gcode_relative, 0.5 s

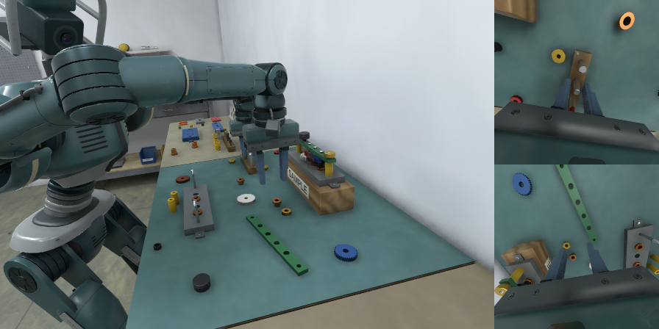R 538 -43 128, 0 0 -100, -93 -38 0, 39. L 419 303 60, 0 0 -100, -93 -38 0, 24. Base. Camera 595 -593 384, -19 91 -37, 98 17 -8

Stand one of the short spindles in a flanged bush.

T2 G91 G1 X0.0 Y0.0 Z2.3 A0.0 B0.0 C0.0 S0.3
